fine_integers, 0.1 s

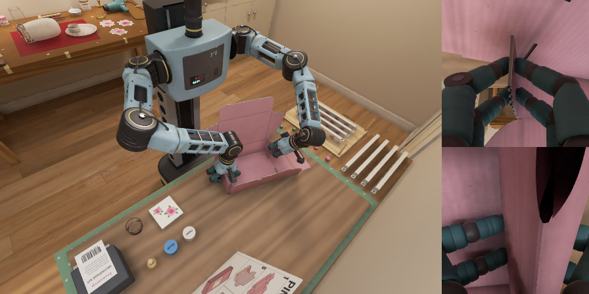R 418 -140 3, -2 -7 -100, -36 -93 7, 16, tips 19 -16 107, 19 16 108, -19 16 107, -19 -14 106. L 467 111 57, -53 1 -85, -2 -100 0, 0, tips 18 4 130, 19 -8 131, -19 -7 131, -19 5 129. Base. Camera 741 -486 782, -45 45 -77, 65 76 6
41804,-13994,312,30167,-5626,-165,1614,1854,-1633,10671,1857,1601,10772,-1857,1614,10708,-1857,-1417,10636,46673,11146,5709,-30161,295,8645,0,1810,369,12985,1857,-825,13073,-1857,-681,13090,-1857,536,12933,0,0,0

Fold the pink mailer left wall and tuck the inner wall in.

41750,-14018,-442,30192,-5604,-176,1654,1854,-1735,10795,1857,1489,10728,-1857,1427,10638,-1857,-1375,10763,46728,11184,5622,-30139,350,8686,2,1811,-2131,11285,1957,3178,9672,-1757,2711,10662,-1757,-3364,9233,0,3,0
